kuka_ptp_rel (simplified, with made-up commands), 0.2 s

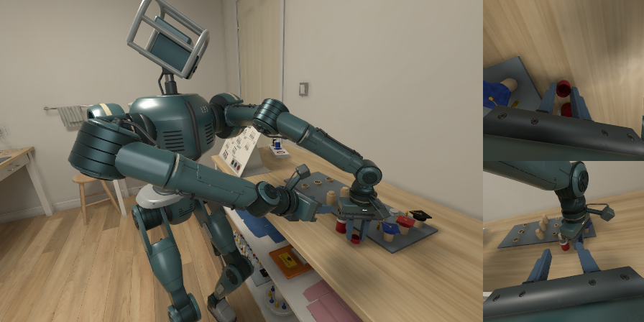R joints 99 12 -123 86 -136 -12 -126, 505 146 163, 17 91 -39, 98 -19 -2, 48. L joints 99 -20 134 65 -118 -59 -84, 572 266 27, 0 0 -100, -78 -63 0, 27. Torso joints 358. Base. Camera 750 -342 484, -70 62 -34, 68 74 -5

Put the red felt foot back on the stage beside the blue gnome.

R: PTP_REL {A1 -0.32, A2 -0.09, A3 -0.01, A4 -0.26, A5 -0.07, A6 -0.07, A7 -0.13}
L: PTP_REL {A1 5.13, A2 -1.06, A3 0.05, A4 4.17, A5 -1.12, A6 -2.37, A7 -1.01}
L: GRIP(26.8)
SET_torso({t1 1.9})
